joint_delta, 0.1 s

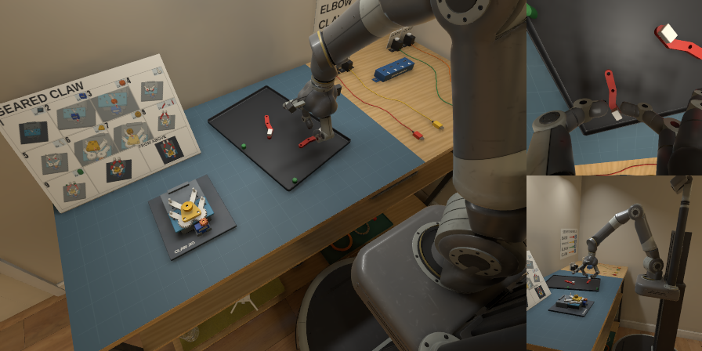R joints -26 20 -32 117 2 50 -23, 541 -16 845, 6 -1 -100, 99 -9 7, 18, tips 0 -22 158, 30 125 157, 0 19 160, -30 125 157. Torso joints 626. Base. Camera 53 415 1474, 53 -27 -80, -50 -87 -4

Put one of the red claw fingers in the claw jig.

R501502501501503496500501t500500500i500500500m500500500r500500500
